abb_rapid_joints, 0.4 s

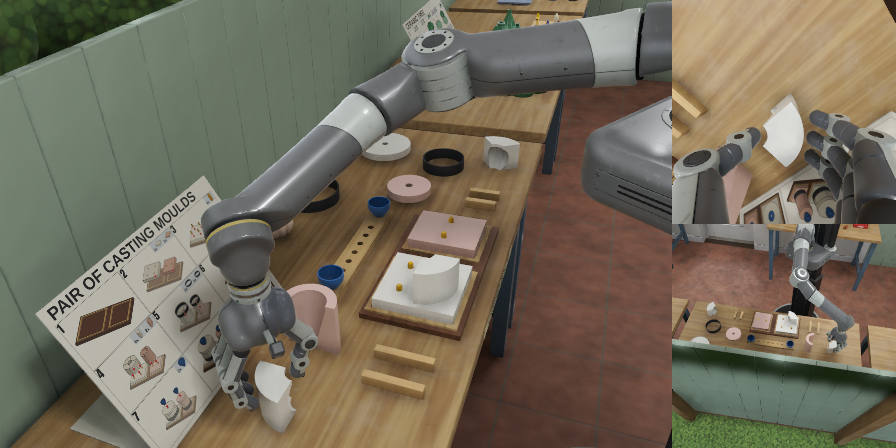R joints -27 97 72 69 -115 86 -5, 368 572 900, -1 -4 -100, 22 98 -4, 61, tips 0 -43 176, 30 41 178, 0 41 178, -30 41 178. Torso joints 982. Base. Camera -278 832 1619, 71 -45 -54, -57 -82 -7
MoveAbsJ [-27.2,97.3,72.2,69.5,-115.1,86.5,-4.9], vmax, fine, tool0;
g_MoveTo 61.2;
Set_thumb [0.0,-43.4,175.5];
Set_index [30.3,41.4,177.6];
Set_middle [0.0,41.1,178.1];
Set_ring [-30.3,41.4,178.0];
Set_torso [981.8];
Set_base [0.0,0.0,0.0];

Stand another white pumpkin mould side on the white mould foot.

MoveAbsJ [-27.1,97.3,72.2,69.8,-115.2,86.4,-4.6], vmax, fine, tool0;
g_MoveTo 56.0;
Set_thumb [0.0,-39.4,175.5];
Set_index [30.3,37.4,177.6];
Set_middle [0.0,37.1,178.1];
Set_ring [-30.3,37.4,178.0];
Set_base [-0.2,0.0,0.0];
